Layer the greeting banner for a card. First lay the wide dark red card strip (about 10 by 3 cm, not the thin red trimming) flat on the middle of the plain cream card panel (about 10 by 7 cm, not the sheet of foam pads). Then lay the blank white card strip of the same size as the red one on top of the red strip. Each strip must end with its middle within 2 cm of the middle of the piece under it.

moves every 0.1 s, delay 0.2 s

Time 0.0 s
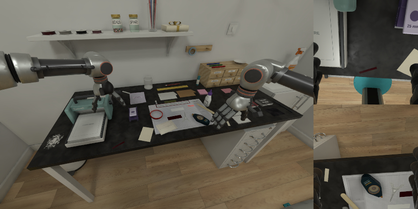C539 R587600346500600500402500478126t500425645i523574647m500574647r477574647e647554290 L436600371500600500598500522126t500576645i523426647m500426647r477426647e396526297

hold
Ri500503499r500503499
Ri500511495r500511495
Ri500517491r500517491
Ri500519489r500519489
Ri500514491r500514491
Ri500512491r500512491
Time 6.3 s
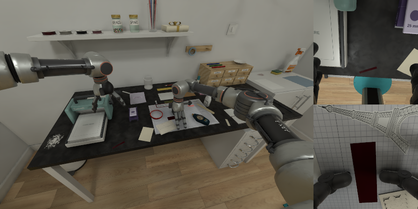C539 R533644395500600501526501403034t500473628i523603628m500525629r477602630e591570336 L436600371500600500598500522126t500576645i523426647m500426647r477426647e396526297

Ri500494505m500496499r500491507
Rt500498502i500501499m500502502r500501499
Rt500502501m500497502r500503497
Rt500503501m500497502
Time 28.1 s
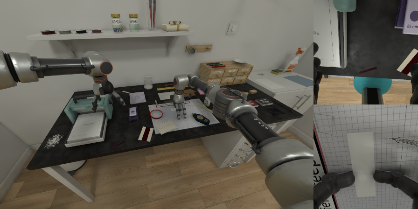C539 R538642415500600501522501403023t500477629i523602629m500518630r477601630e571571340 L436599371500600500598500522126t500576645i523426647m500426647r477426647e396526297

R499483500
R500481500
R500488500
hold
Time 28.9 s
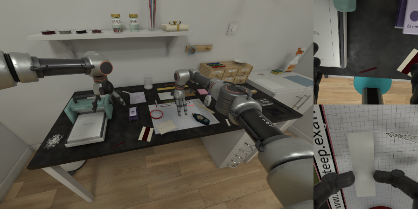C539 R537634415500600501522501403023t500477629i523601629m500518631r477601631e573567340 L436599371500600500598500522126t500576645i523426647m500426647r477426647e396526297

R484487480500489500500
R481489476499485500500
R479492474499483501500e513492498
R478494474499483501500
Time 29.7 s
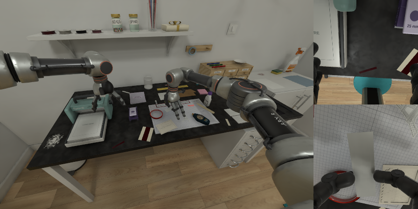C539 R522628396500600501561501420023t500477629i523601629m500518631r477601631e582562339 L436599371500600500598500522126t500576645i523426647m500426647r477426647e396526297

R481500477499483500500
R481501477500483501500
R480501477500483501500
R480501477499483500500
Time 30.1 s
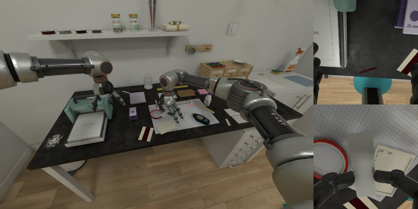C539 R513628385500600501580501440023t500477629i523601629m500518631r477601631e582562339 L436599371500600500598500522126t500576645i523426647m500426647r477426647e396526297

R480501476499483500500
R479502475499483500500
R478502474500483500500
R478501473500484500500
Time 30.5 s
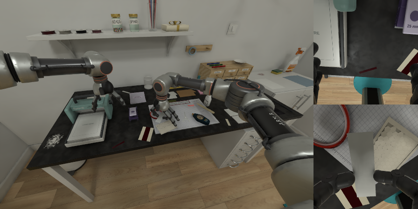C539 R504628375500600500593500462023t500477629i523601629m500518631r477601631e579562339 L436599371500600500598500522126t500576645i523426647m500426647r477426647e396526297

R481501477499488500500
R485501482499492500500
R492501490500496500500
R498500497
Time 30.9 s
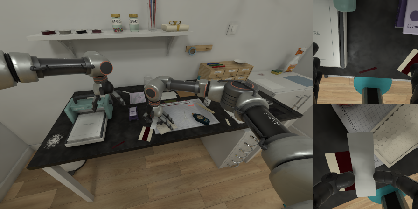C539 R496629364500600500598500481023t500477629i523601629m500518631r477601631e575562340 L436599371500600500598500522126t500576645i523426647m500426647r477426647e396526297

hold
R500500500499500500500
hold
hold
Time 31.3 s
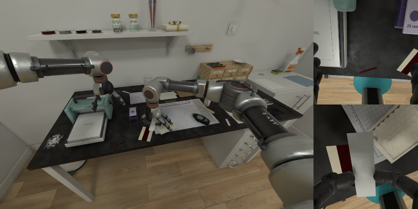C539 R495629364500600500598500482023t500477629i523601629m500518631r477601631e575562340 L436599371500600500598500522126t500576645i523426647m500426647r477426647e396526297

R494504497
R488509494
R483513491500500499500
R480516489500500498500
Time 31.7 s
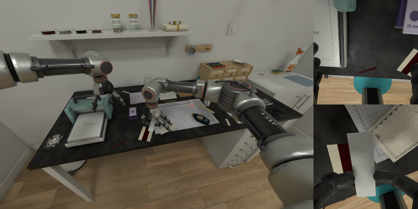C539 R493631362500600500598500482023t500477629i523601629m500518631r477601631e572563340 L436599371500600500598500522126t500576645i523426647m500426647r477426647e396526297

R482519490
R487521493
R493519496500500500500
R498514499
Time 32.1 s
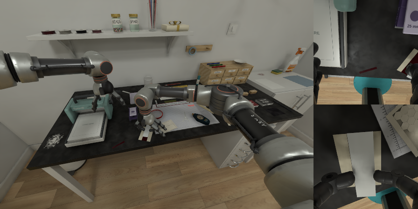C539 R486639358502600500598498482023t500477629i523601629m500518631r477601631e565568340 L436599371500600500598500522126t500576645i523426647m500426647r477426647e396526297

R500509500
R500505500
R500502500
R500501500
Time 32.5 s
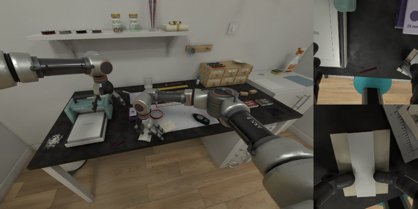C539 R485643358502600499598498482023t500477629i523601629m500518631r477601631e563570340 L436599371500600500598500522126t500576645i523426647m500426647r477426647e396526297

hold
hold
hold
hold
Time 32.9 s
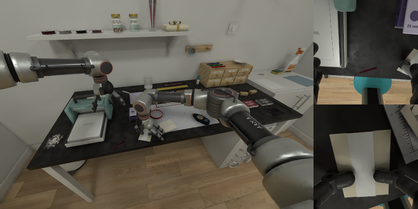C539 R485644358502600500598498482023t500477629i523602629m500518631r477601631e563570340 L436599371500600500598500522126t500576645i523426647m500426647r477426647e396526297

Rm500499500
Rt500499500m500501500
hold
Rt500497500m500503500
Rt500497500m500503500
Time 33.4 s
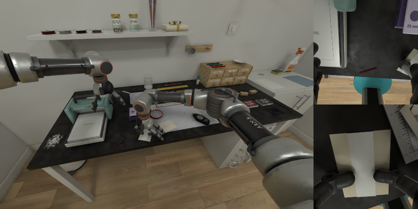C539 R485643358502600500598498482024t500476629i523602629m500518631r477601631e563570340 L436599371500600500598500522126t500576645i523426647m500426647r477426647e396526297

Rt500495500m500506500
Rt500497500m500506500r500501499
Rt500499500i500501500
Rr500502499
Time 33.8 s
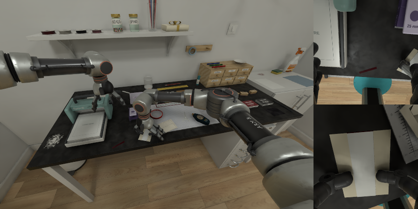C539 R485643358502600500598498482033t500473629i523602629m500523631r477601631e563570340 L436599371500600500598500522126t500576645i523426647m500426647r477426647e396526297

R500500500
R500495500
R500488500
R500480501
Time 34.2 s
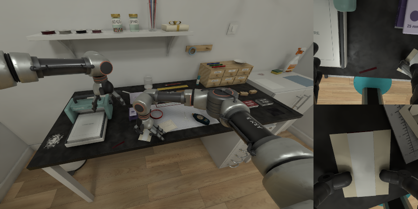C539 R485643358502600500598498482035t500473629i523603629m500526631r477603629e563570340 L436599371500600500598500522126t500576645i523426647m500426647r477426647e396526297

R501474503
R502469508
R502465513500500501500
R503466516
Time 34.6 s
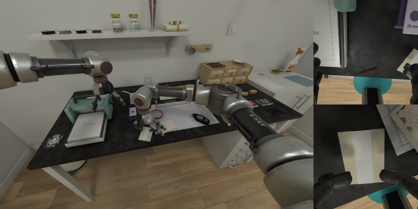C539 R485634359502600500598498482035t500473629i523603629m500526631r477602629e564566340 L436599371500600500598500522126t500576645i523426647m500426647r477426647e396526297

R504471517500500501500
R503477516
R503483514
R501490508
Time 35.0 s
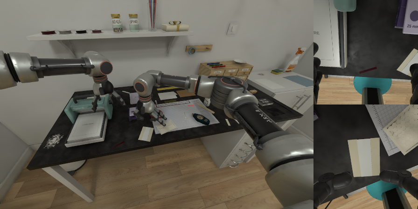C539 R487619367500600500598500482035t500473629i523603629m500526631r477602629e565558341 L436599371500600500598500522126t500576645i523426647m500426647r477426647e396526297

R500496503
hold
hold
hold
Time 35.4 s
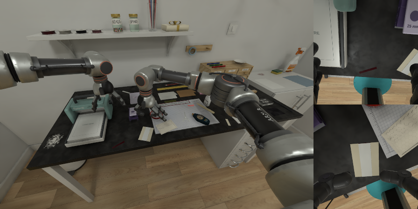C539 R487616369500600500598499482035t500473629i523603629m500526631r477602629e565556341 L436599371500600500598500522126t500576645i523426647m500426647r477426647e396526297

hold
hold
hold
hold
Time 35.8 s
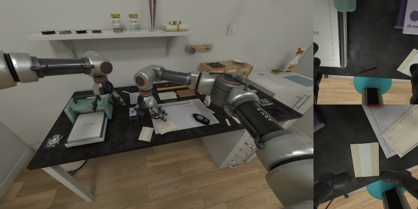C539 R487616369501600500598499482035t500473629i523603629m500526631r477602629e565556341 L436599371500600500598500522126t500576645i523426647m500426647r477426647e396526297

hold
hold
hold
hold
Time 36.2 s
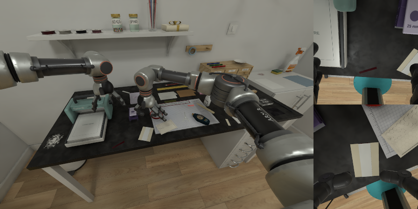C539 R487616369501600500598499482035t500473629i523603629m500526631r477602629e565556341 L436599371500600500598500522126t500576645i523426647m500426647r477426647e396526297

done
